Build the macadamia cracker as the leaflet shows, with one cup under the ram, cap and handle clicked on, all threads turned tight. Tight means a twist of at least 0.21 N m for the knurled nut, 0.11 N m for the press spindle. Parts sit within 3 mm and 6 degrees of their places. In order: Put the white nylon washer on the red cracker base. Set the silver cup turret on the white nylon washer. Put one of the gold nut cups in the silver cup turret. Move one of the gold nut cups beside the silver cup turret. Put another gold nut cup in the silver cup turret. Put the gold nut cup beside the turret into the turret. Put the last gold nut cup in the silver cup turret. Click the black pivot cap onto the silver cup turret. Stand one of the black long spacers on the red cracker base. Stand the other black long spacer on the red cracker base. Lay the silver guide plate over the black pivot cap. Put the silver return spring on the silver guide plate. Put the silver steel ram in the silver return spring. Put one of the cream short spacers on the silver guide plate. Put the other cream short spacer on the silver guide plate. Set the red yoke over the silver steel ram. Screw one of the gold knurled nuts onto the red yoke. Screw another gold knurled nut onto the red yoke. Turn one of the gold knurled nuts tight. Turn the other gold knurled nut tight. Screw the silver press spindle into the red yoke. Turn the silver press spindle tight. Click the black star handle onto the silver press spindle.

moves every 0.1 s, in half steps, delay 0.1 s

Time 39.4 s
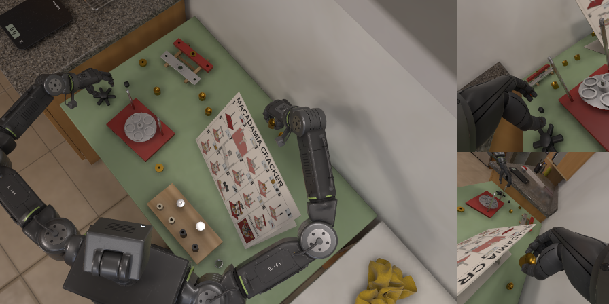C571 R544814381500600500442500582018t513522604i520551605m505552605r491535547l482535543e570793292 L412861428532595504428527436040t512487605i520434605m506435605r492466556l482467549e349817345

R357496529502484502500e457486559
R354510525502486502500e456490557
R357526520500490502500e458496553
R359536516500492502500
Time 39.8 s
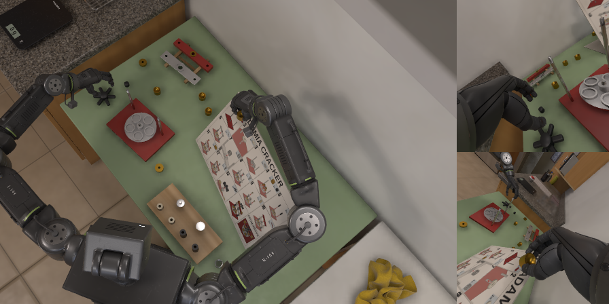C571 R521813386500600500435500576018t513522604i520551605m505552605r491535547l482535543e563790301 L412861428532595504428527436040t512487605i520434605m506435605r492466556l482467550e349817345

R360544512500494502500
R360546510502494502500
R360548510502494502500
R360548510
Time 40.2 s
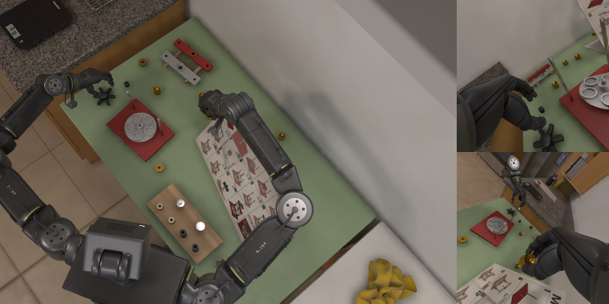C571 R498820389500600500433500574018t513522604i520551605m505552605r491535547l482535543e556790310 L412861428532595504428527436040t512487605i520434605m506435605r492466556l482467550e349817345

R362550510500494500500
R362550510e420510559
R362552510500494500500t502522493i497488495r500501500e414510556
R362552510502494502500e409512553
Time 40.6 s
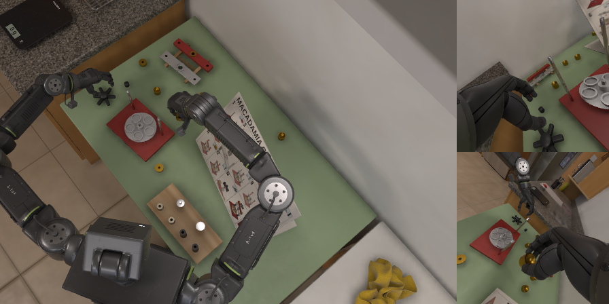C571 R475829391501600499430501572018t513522604i520551605m505552605r491536547l482535543e545791319 L412861428532595504428527436040t512487605i520434605m506435605r492466556l482467550e349817345

R368560509502494502500e405520551
R374572510502494502500e406532547
R386588508502494502500e412546542
R402606507502492502500e423568536
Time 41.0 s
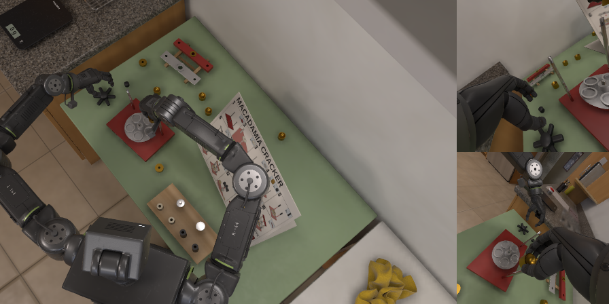C571 R453839393500600499428501569018t513521604i519551605m504552605r491536547l482535543e530794328 L412861428532595505428527436040t512487605i520434605m506435605r492466556l482467550e349817345

R422620504502492502500e436598532
R444628503502492502500e453618524
R464622502502494502500e466622514 Le503496504
R482610501502494500500e476610504
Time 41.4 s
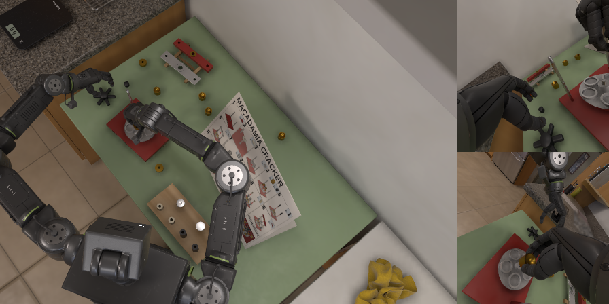C571 R440858394500600500425500566018t513521604i519551605m504552605r491536547l482535543e518806333 L412861428532595505428527436040t512487605i520434605m506435605r492466556l482467550e349817345

R494586499
R502562498
R501536496500498500500
R501518496
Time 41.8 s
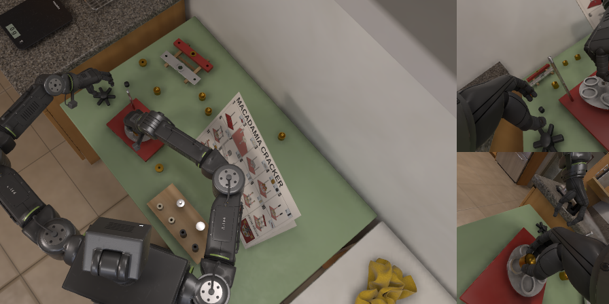C571 R439872394500600500423500564018t513521604i519551605m504552605r491536547l482535543e516821333 L412861428532595505428527436040t512487605i520434605m506435605r492466556l482467550e349816346

hold
R502500498
Rt501523493m500490496
hold
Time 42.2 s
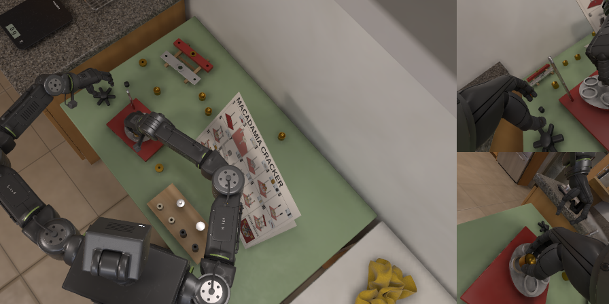C571 R439874394500600500423500563018t513521604i519551605m504552605r491536547l482535543e515823333 L412861428532595505428527436040t512487605i520434605m506435605r492466556l482467550e349816346

hold
hold
L503498495
R503496495
hold
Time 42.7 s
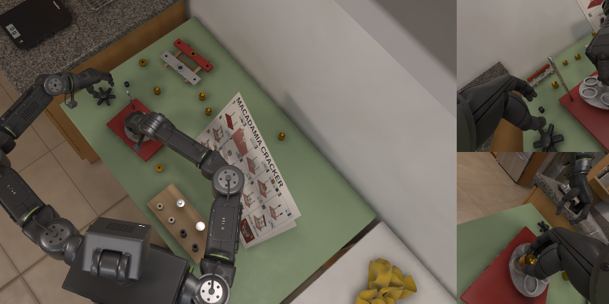C571 R439874394500600500423500563018t512521605i519551605m504552605r491536547l482535543e515823333 L412861428532595504428527436040t512487605i520434605m506435605r492466556l482467550e349816346

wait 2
R502498498
L502498498
hold
R501502494
R498504490
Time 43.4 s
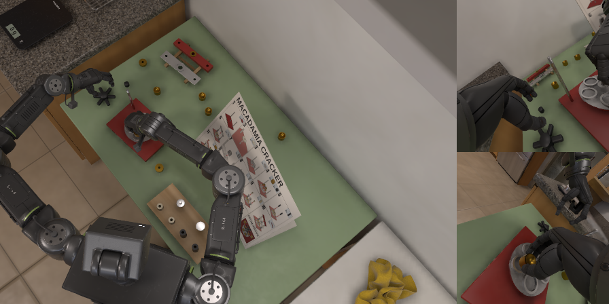C571 R439873394500600500423500564018t512521605i519551605m504552605r491536547l482535543e516822333 L412861428532595504428527436040t512487605i520434605m506435605r492466556l482467550e349816346

R498508490
R501510494
R501512496
R501512496
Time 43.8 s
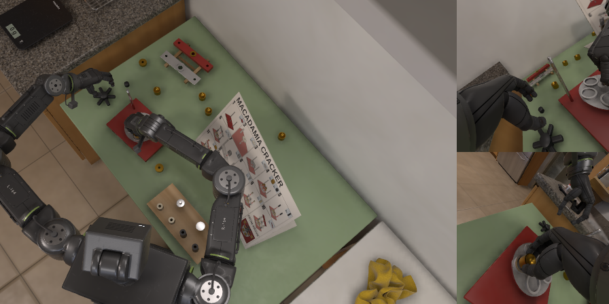C571 R438875393500600500423500564018t512521605i519551605m504552605r491536547l482535543e516823333 L412861428532595504428527436040t512487605i520434605m506435605r492466556l482467550e349816346

R501510496i499489496m500489495
R502510498
hold
hold
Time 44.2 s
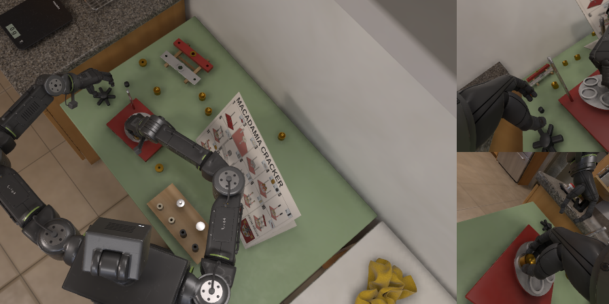C571 R439877393500600500423500564017t512522605i520551605m504552605r491536547l482535543e516824333 L412861428532595504428527436040t512487605i520434605m506435605r492466556l482467550e349816346

hold
R504500497
R508500497
hold
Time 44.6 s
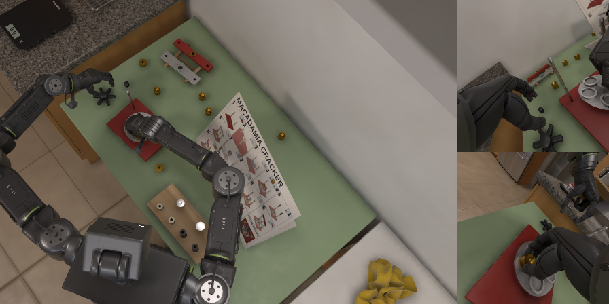C571 R439877393500600500423500563017t512522605i520551605m504552605r491536547l482535543e516825333 L412861428532595505428527436040t512487605i520434605m506435605r492466556l482467550e349816346

hold
hold
hold
Rt501517495i498492497m500491496 L481498497
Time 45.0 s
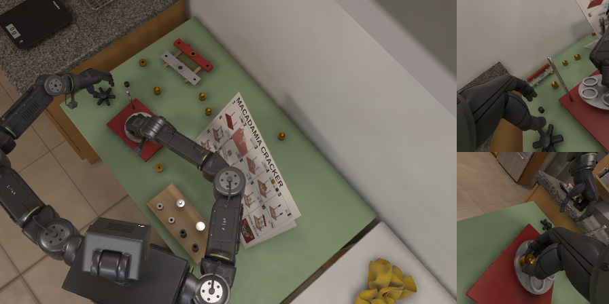C571 R439877393500600500423500563017t512522605i520551605m504552605r491536547l482535543e516825333 L412861428532595505428527436040t512487605i520434605m506435605r492466556l482467550e349816346

R502498498t500506499i499497499m500497499 L461500496
R502494498t500499500i500501500m500501500 L449502498
R503488495t500499500i500501500m500501500 L451504500
R512470486500508502500t500499500i500502500m500502500 L466506501
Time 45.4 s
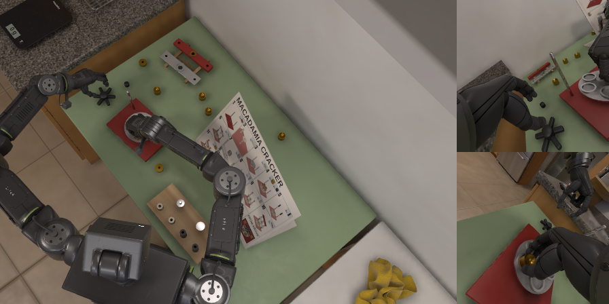C571 R439877393500600500423500564020t512520605i520552605m504553606r491536547l482535543e516824333 L407861427532595505428527436040t512487605i520434605m506435605r492466556l482467550e347817344

R526454472500516502500t500498500i500502500m500502500 L480508499
R552450443500528500500t500495500i500507500m500507500r500499501l500499501
R578460419500536500500t500491500i500512500m501511500
R599466407500542500500t501488499i500516500m501515499r500498505l500498504e611464462 L502500498
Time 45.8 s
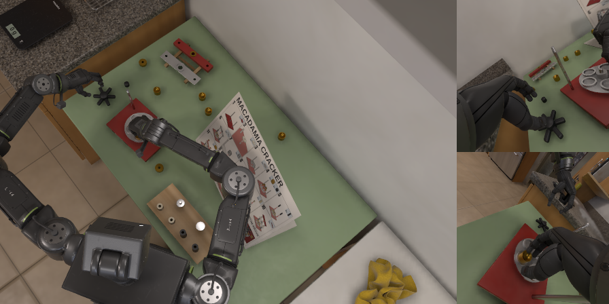C571 R444871388500600500429500571029t512516605i520557605m504559606r491536547l482535543e523821332 L403863428532595504428527436040t512487605i520434605m506435605r492466556l482467550e347817343

R614468411500546500500i500513500m501512499r500499503l500499503e614468452
R621466422498546500500t500495500r500498503l501499505e609468444
R629464435498546498500t500498500r500500504e603472437
R637466446498542498500i499501500r500500504l501500503e602478427
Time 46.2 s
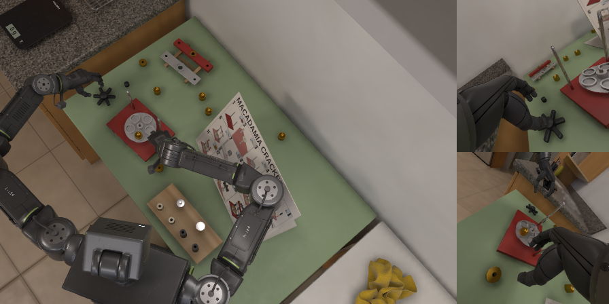C571 R462865375499600501449499586054t512506604i521572605m505572605r492533552l482533548e542815325 L403863428532595504428527436040t512487605i520434605m506435605r492466556l482467550e347817343

R641470456498538498500e599482420
R641476459498534498500e590484415
R638478462498530498500e583482410
R622482467498526498500
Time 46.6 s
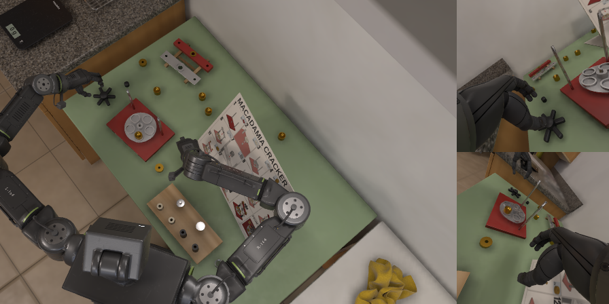C571 R485861368500600501469499595054t513506604i520573605m505573605r492534555l482533550e558812312 L403863428532595504428527436040t512487605i520434605m506435605r492466556l482467550e347817343

R603486472498520500500
R572494481498516500500
R546502487
R523506492500506498500
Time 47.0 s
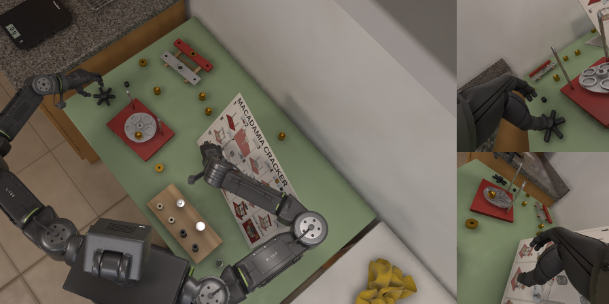C571 R500859364499600500480499598054t513506604i520573605m505573605r492534555l482533550e569811299 L403863428532595505428527436040t512487605i520434605m506435605r492466556l482467550e347818343

hold
hold
hold
hold
B500501498
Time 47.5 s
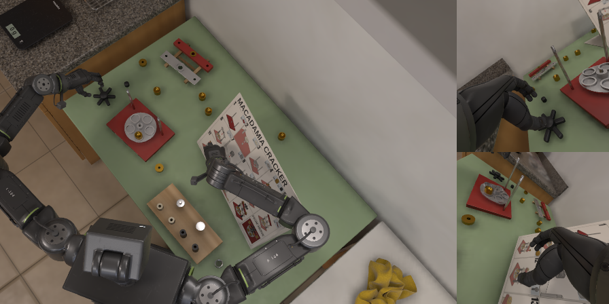C571 R502860363500600500481500598054t513506604i520573605m505573605r492534555l482533550e570811297 L403863428532595504428527436040t512487605i520434605m506435605r492466556l482467550e347818343

B499504493
B499508485
B499512477
B498517469
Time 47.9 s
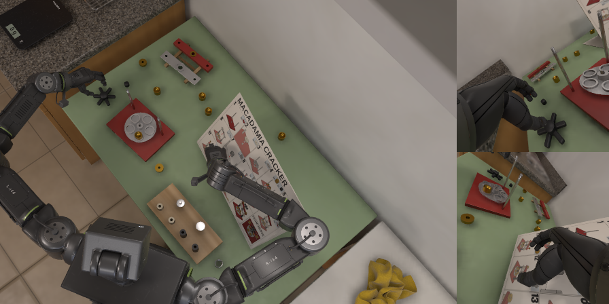C571 R503860362500600500484500599054t513506604i520573605m505573605r492534555l482533550e569811295 L406863429532595504427527438040t512487605i520434605m506435605r492466556l482467550e347818346

B497521461
B497525453
B497528446
B497532440
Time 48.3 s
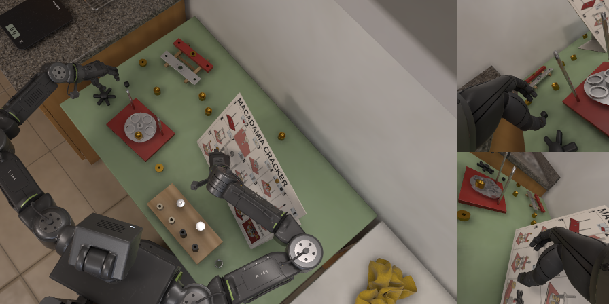C571 R506860357500600500496500600054t513506604i520573605m505573605r492534555l482533550e564811284 L417863435532595500420527447040t512487605i520434605m506435605r492466556l482467550e349818358

B497535434
L499498498 B497538428
B497540424
B497542420
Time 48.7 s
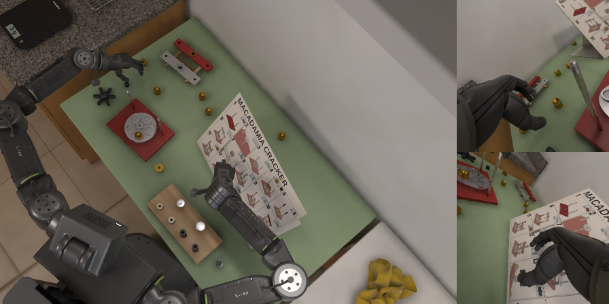C571 R510860348500600500515500599054t513506604i520573605m505573605r492534555l482533550e553811266 L438863442532595494411527463040t512487605i520434605m506435605r492466556l482467550e356818378

B497544417
B497546414
B497546413
B497546412
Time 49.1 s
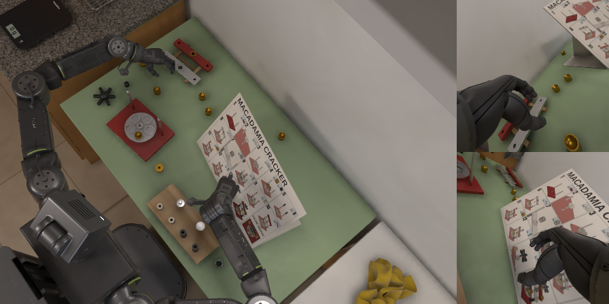C571 R512860337500600500538500592054t513506604i520573605m505573605r492534555l482533550e535811247 L465863445529595486405527486040t512487605i520434605m506435605r492466556l482467550e369818402

B496547412
B496547412
B497546414
B497544417
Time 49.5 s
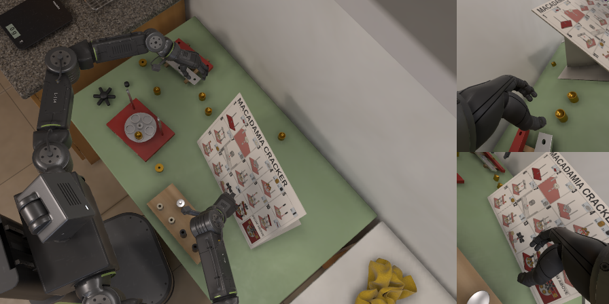C571 R511860324501600500560500580054t513506604i520573605m505573605r492534555l482533550e511811231 L492863441525595479404527510040t512487605i520434605m506435605r492466556l482467550e389818424

B497542420
B497540423
B497538427
B497536433
